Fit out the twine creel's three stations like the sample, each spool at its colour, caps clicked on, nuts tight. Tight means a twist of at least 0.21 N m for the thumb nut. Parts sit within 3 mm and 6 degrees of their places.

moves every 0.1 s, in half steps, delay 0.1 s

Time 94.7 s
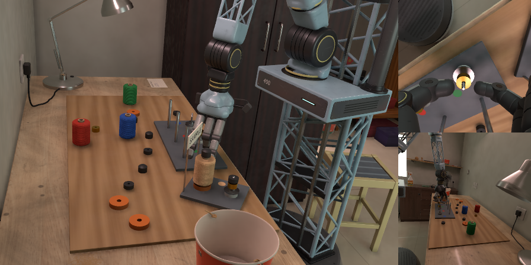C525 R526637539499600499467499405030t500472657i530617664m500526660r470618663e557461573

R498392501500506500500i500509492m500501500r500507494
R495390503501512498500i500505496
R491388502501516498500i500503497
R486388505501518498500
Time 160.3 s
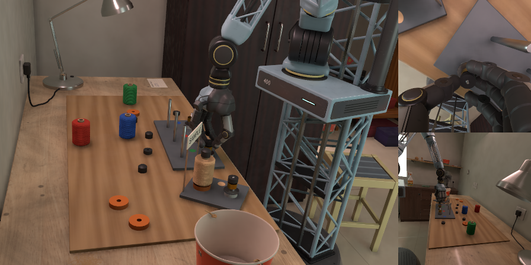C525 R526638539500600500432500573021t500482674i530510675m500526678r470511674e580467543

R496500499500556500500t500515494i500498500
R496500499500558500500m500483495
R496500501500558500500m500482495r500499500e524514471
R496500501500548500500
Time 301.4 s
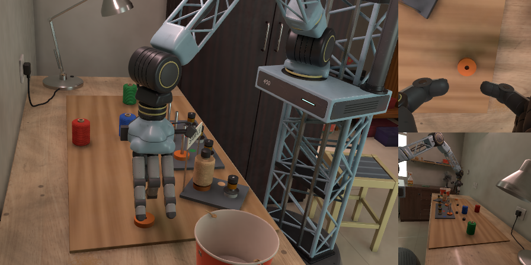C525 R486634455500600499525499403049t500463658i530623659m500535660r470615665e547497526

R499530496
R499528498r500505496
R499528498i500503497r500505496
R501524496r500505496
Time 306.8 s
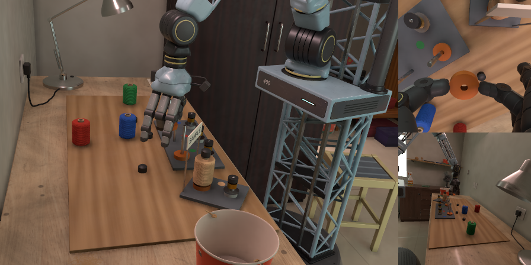C525 R494622528499600498462498408043t500465658i530596676m500531660r470595676e562463564

R509480606501526498500
R507486603502522501500
R509494598502518501500
R508508579502512499500
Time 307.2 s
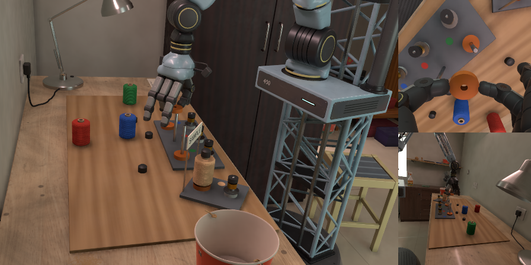C525 R496618547499600498447498415043t500465658i530596676m500531660r470595676e565458572

R505522559502508499500e490502506
R502526532e488508492
R503522513e486508490
R501514504e489506493
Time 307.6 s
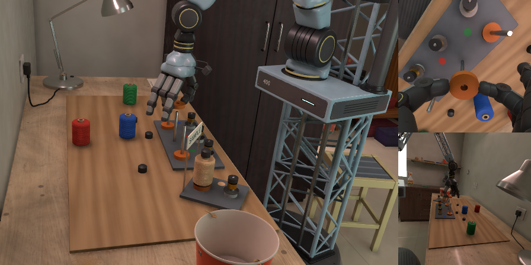C525 R498622560499600499442498419043t500465658i530596676m500531660r470595676e564458575

Re495502497
hold
hold
R500502500
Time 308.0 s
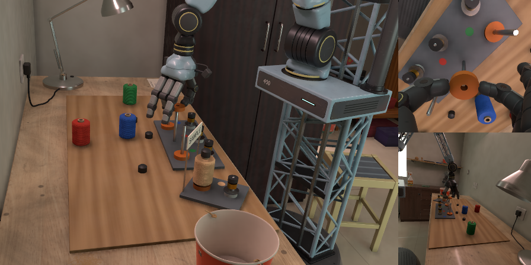C525 R498623560499600499442499419043t500465658i530596676m500531660r470595676e563459575

R498506499
R500510500
R500512500
R500512500
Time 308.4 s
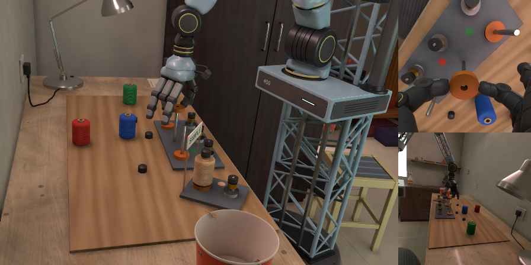C525 R498625560499600499442499419043t500465658i530596676m500531660r470595676e561459574

R500510500
R499508502
R499504502
R500502500
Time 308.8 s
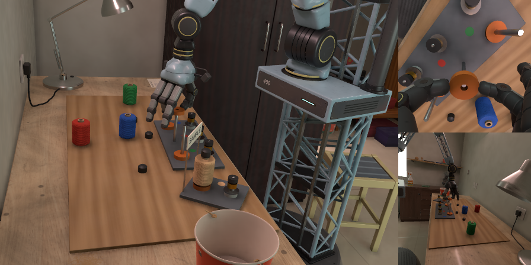C525 R497627561499600499442499419043t500465658i530596676m500531660r470595676e560460574

hold
hold
R500518500
R500538500
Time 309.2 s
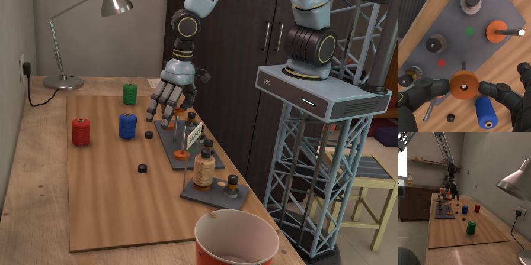C525 R497628560499600499442499419043t500465658i530596676m500531660r470595676e559461573

R500554500
R500556500
R500558500
R500558500
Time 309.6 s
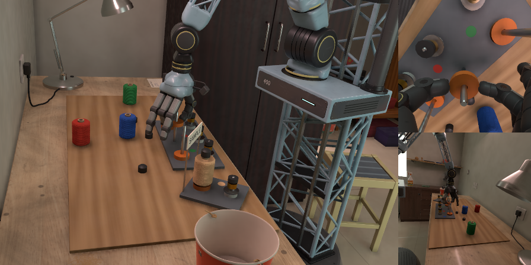C525 R497640560499600499442499419043t500465658i530596676m500531660r470595676e549467569

R499552502
R500544500
R500530500
R500520500t500503499i500499500m500495498
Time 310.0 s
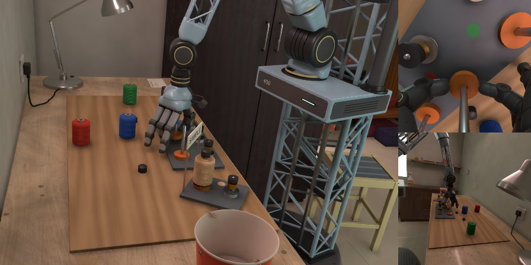C525 R497649560499600499442499419043t500465658i530596676m500531660r470595676e541472568

R499508502t500501500m500498500
R500506500t500499500i500501500m500501500
Ri500501500
Rt500499500m500501500
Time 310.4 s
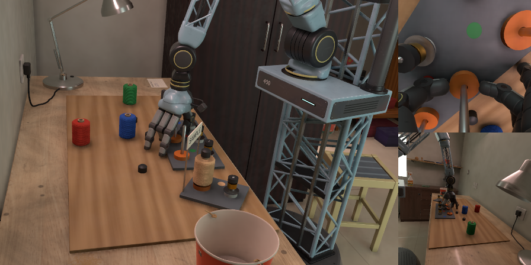C525 R497651560499600499442499419045t500464658i530596676m500532661r470595676e540473568

Rt500499500
Rt500498500m500502500
Rt500497501m500503500
R502498501t500497502m500504502
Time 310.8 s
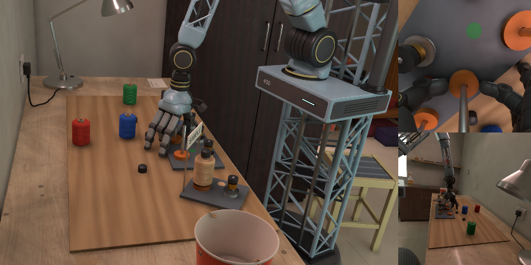C525 R497651560499600499442499419049t500462658i530596676m500534661r470595676e540473568

Ri500514492r500514492
R500498500t500500501i500521487m500501502r500517491
Ri500520487r500517490
Rt500501501i500514490r500515490
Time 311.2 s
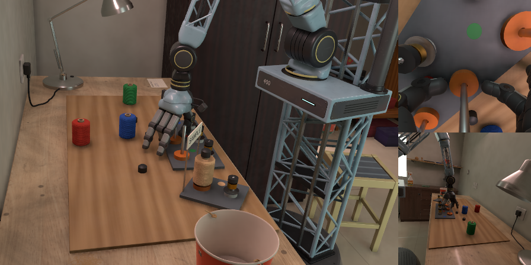C525 R497650560499600499442499419053t500461660i530611668m500537663r470608669e540473568

Ri500509492r500513490
Ri500506494r500511492
R500496500i500503497
R500490500i500505496e511494499
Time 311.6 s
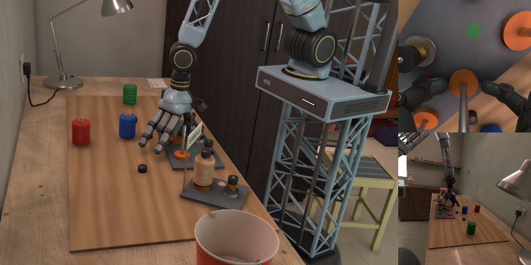C525 R497650560499600499442499419052t500461661i530619662m500537663r470624658e540473568

R502472501r500501499e526482503
R501452502e542472507
R499432502e558460514
R500422500e568458516
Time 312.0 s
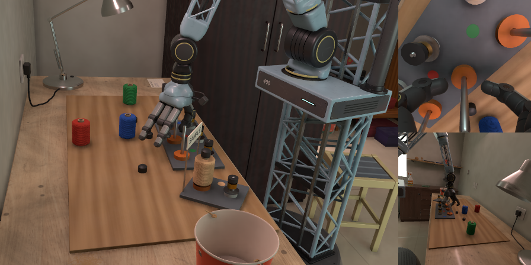C525 R498643561499600499442499419052t500462661i530624657m500537663r470624657e545469568

R500416500e573456522
R500416500e569460527
R500426500e557468526
R500442500e544476520
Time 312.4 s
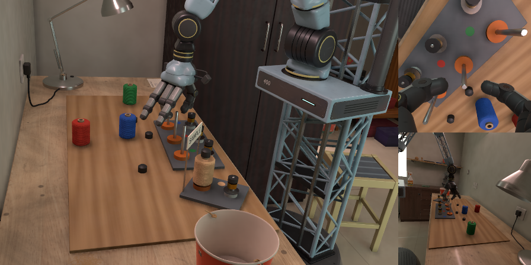C525 R498626561498600499442498419052t500462661i530625657m500537663r470625657e559461573

R500468500
hold
hold
hold
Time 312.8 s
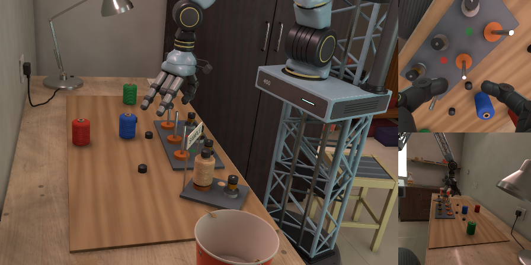C525 R498620560499600499442499419052t500462661i530625657m500537663r470625657e566457576

Rt500499500
Rt500493506i500495504m500507506r500495504
Rt500478514i500485512m500523514r500485512
Rt500459516i500474517m500536515r500474517
Rt500455510i500471517m500540510r500472517
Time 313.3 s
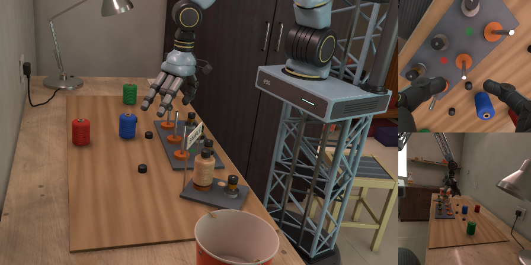C525 R498620560499600499442499419079t500449671i530616664m500551674r470616664e565457576

Rt500470503m500527503r500479511
Rt500486499
Rt500493498m500508498
hold
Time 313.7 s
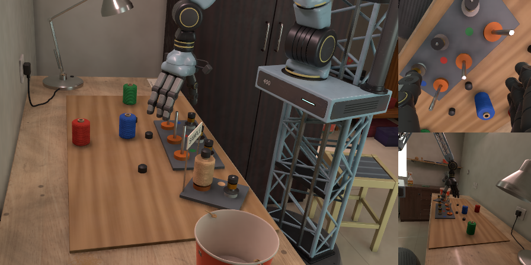C525 R498620560499600499442499419150t500412677i530592678m500585679r470592678e565457576

R498498499t500498499i500497500m500501499r500497500
R492494498t500504499i500494500m500495499r500494500
R484490498t500508500i500492500m500491500r500492500
R471490494t500510500i500491500m500490500r500490500
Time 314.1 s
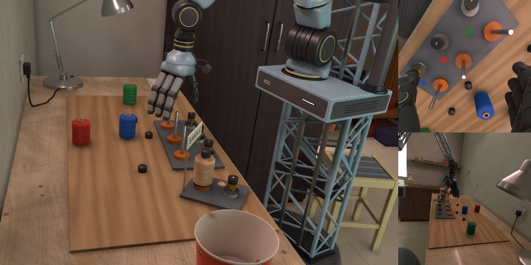C525 R497619560499600499442499419150t500412676i530586678m500585678r470586678e565457576

R457492490t500510500i500490500m500490500r500490500
R443498489t500509500i500489500m500489500r500489500
R435500487t500507500i500489500m500489500r500490500
R429502485t500506500i500489500m500489500r500489500
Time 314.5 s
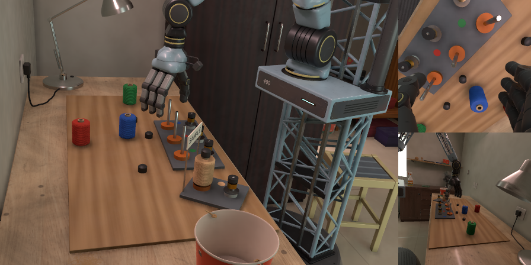C525 R489618559499600499442499419128t500422677i530575679m500573678r470575678e562459574

R429504485t500506499i500489500m500489500r500489500
R429506485t500507499i500489500m500489500r500489500
R429504485t500508499i500489500m500489500r500489500
R429504485t500509500i500489500m500488500r500489500
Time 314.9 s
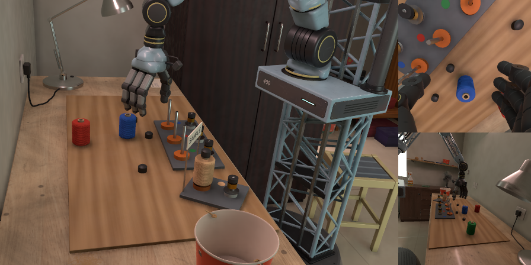C525 R472619556499600499442499419105t500430676i530560678m500558678r470560678e550466570

R429506485t500509500i500489500m500488500r500488500e459532476
R429506487500500500500t500510500i500489500m500489500r500488500
R429506485t500510500i500495500m500495500r500495500
R429506485t500511500i500495500m500496500r500495500
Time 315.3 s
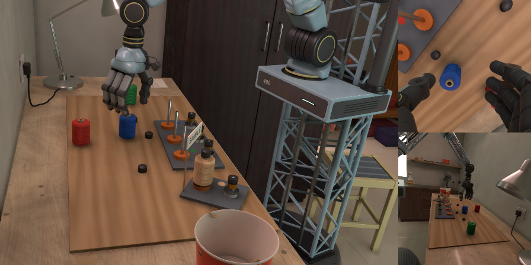C525 R459620553500600500442500419085t500438676i530549678m500546678r470548678e543471566

R429506485t500510500i500496500r500497500
R429508485t500510500
R431508486t500501500m500498500
R433510486t500504499i500496499m500497499r500496499
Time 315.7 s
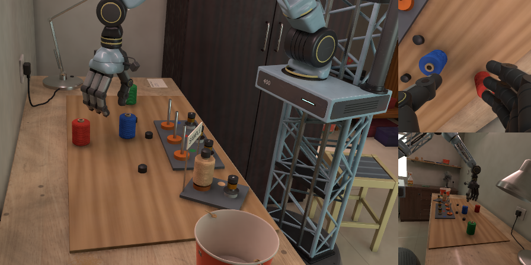C525 R443622550500600500442500418069t500451676i530543678m500543678r470544678e531481563

R439510488t500502500i500499500m500500499r500499500
R447512490t500501500m500500499
R457512490t500504500i500499500m500499500r500499500
R467514493t500503500i500501500m500501501r500501500
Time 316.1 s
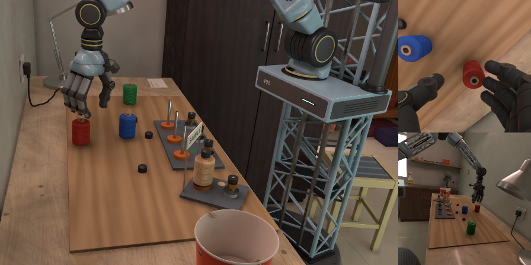C525 R432623548500600500442500418066t500452676i530542678m500542677r470542678e525487562

R474514495500500500500i500499500m500500501r500499500
R485512496i500501500m500501500r500501500
R492510498
R496506499
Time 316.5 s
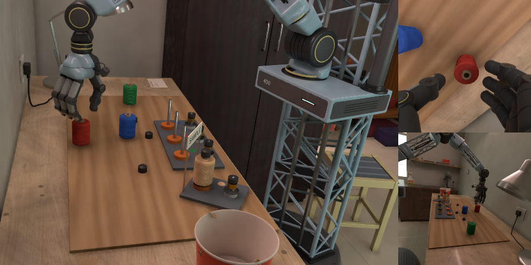C525 R426626547501600500442500418064t500455676i530542678m500542678r470542678e521492561

hold
hold
hold
R502514501
R502530501e492516490
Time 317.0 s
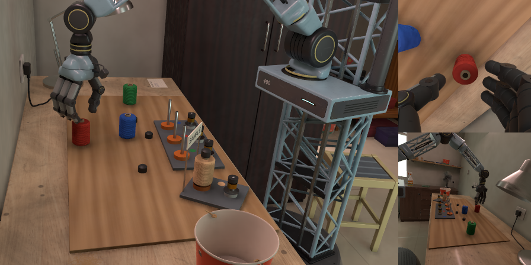C525 R425627547500600500442500418064t500455676i530542678m500542678r470543678e520493561

R502544501
R500548500
R500546500
R500538500
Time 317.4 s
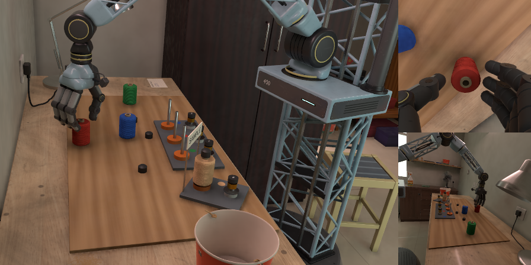C525 R426635547500600500442500418064t500455676i530542678m500542678r470543678e518497560

R500526500
R499516502t500502500i500498500m500499500r500498500
Rt500505500i500495500m500495500r500495500
R502502501t500509500i500491500m500492500r500491500
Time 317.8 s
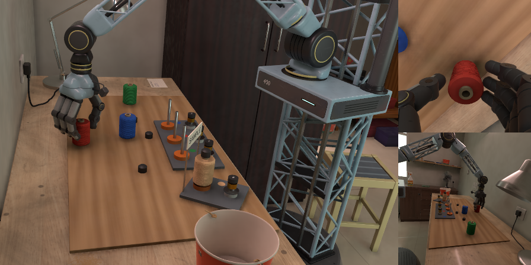C525 R425641547500600500442500418063t500456676i530542678m500542678r470542678e516500559

Rt500507500i500499500m500494500r500495500
Rt500504500i500498500m500499500r500498500
Rt500505499i500498500m500498500r500498500
R500500500t500509498i500493499m500495499r500495499
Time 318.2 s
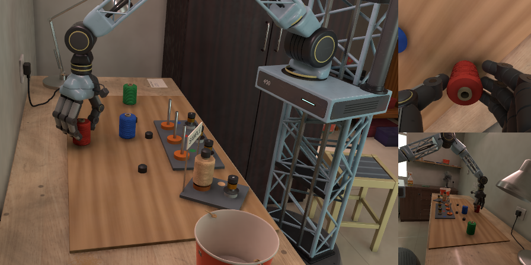C525 R426642547500600500442500418051t500462676i530537678m500537678r470536678e516500559

hold
Rt500508498i500495499m500493499r500495499
R500496500i500496500m500492499
R500484500i500497500m500491499r500497500
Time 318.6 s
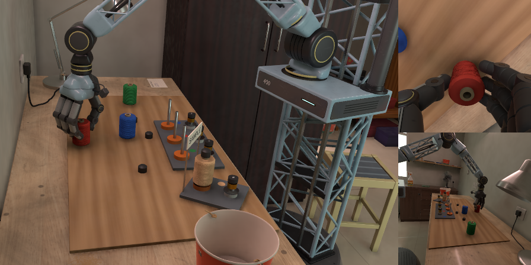C525 R426642547500600500442500418048t500466675i530531677m500537678r470531677e516500559

R502468501
R517444505500494500500t500507499
R535426509500488500500i500499500m500490498r500499500
R560422514500478500500
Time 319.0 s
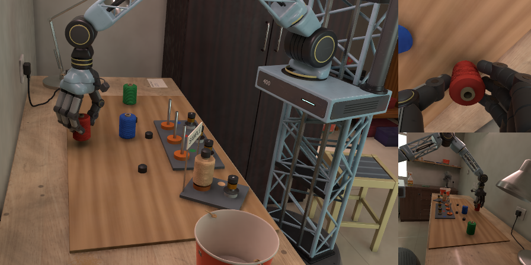C525 R428634547500600500444500417047t500467675i530528677m500537678r470529677e521492561

R579430515500468500500e567422526
R592444519500462500500
R598452520501462498500
R601458523502462499500
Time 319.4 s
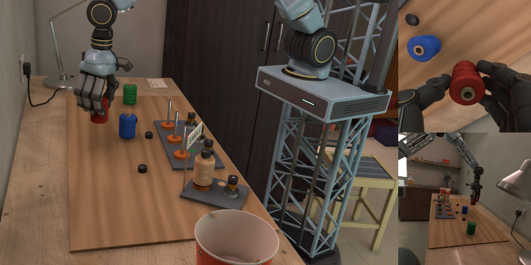C525 R444620550499600499465499406047t500467675i530528677m500537678r470528677e536476568

R601462523502464499500
R604464522501464498500
R604466522501462498500
R601466523501462498500
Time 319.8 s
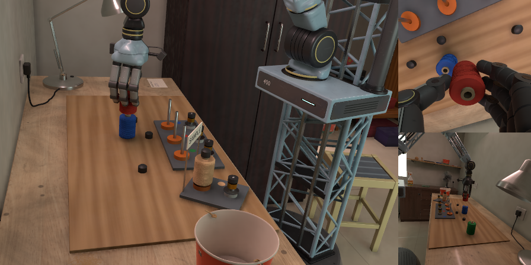C525 R463613554499600499487499401047t500467675i530528677m500537678r470528677e547466575

R604468522501464498500
R600474523501466498500
R596482522502468499500
R580500517503478497500
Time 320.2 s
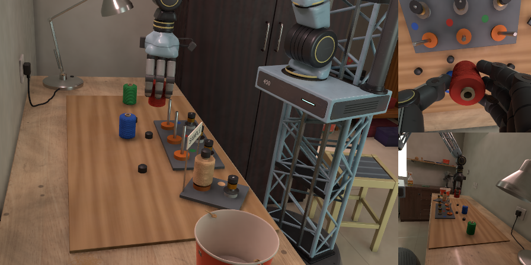C525 R484607558499600499513499401047t500467675i530528677m500537678r470528677e563456585

R561514512501486496500
R533524507
R514522504
R504514501500500500500
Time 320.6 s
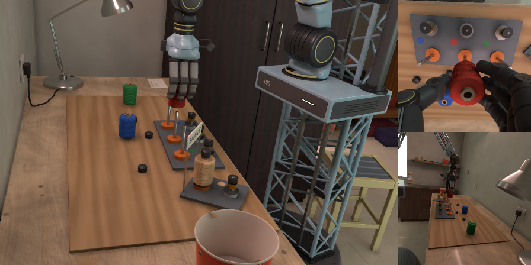C525 R497608561500600500525500403047t500467675i530528677m500537678r470528677e570453588

hold
Ri500499500m500489498r500499500
hold
hold
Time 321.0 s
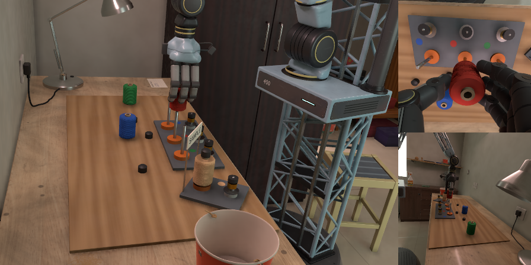C525 R498610561500600500525500403047t500467675i530527677m500537678r470528677e569454588

R498502499
R498506499
R498510499t500505499
R500512500i500501500m500490498
R500510500r500501500
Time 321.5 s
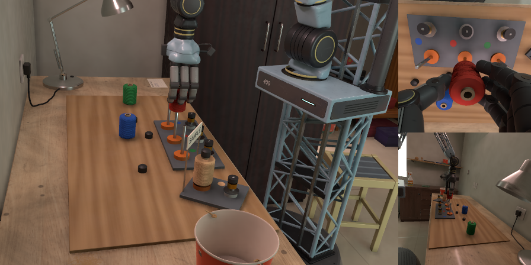C525 R497612561500600500525500403047t500466675i530527677m500537678r470527677e568454587

R500510500
hold
Rm500489498
Rt500506499r500499500
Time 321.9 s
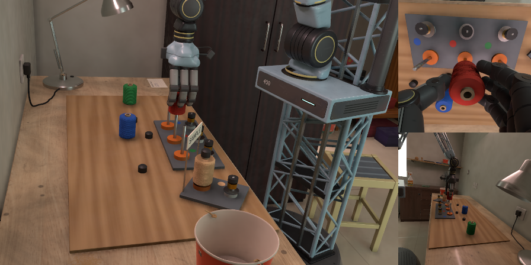C525 R497613561500600500525500403047t500466676i530528677m500537678r470528677e567455586

Ri500499500
Rt500507499
hold
R500502500t500506499m500491498e500500492
R500516500t500505499i500501500r500501500
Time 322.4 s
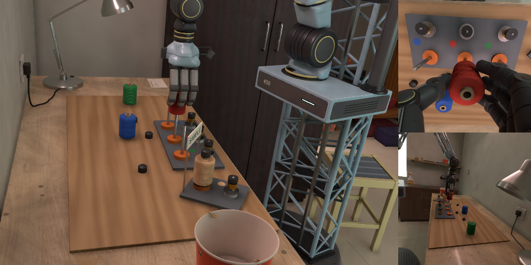C525 R497614561500600500525500403047t500466676i530527677m500537678r470527677e567455586

R500534500t500504499m500492498
R500548500t500503499i500502500r500502500
R500552500
R500554500t500505499m500491498
